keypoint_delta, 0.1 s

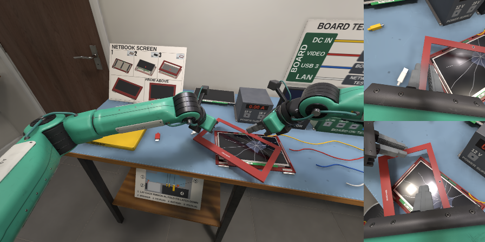R 240 361 416, -40 80 44, 74 0 67, 0. L 104 403 483, 44 75 50, 74 1 -67, 17. Base. Head 0 38. Camera 1312, 0 61 79, 100 0 0

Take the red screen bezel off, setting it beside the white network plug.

R500500500 L481501524502500492532501473 B500500500
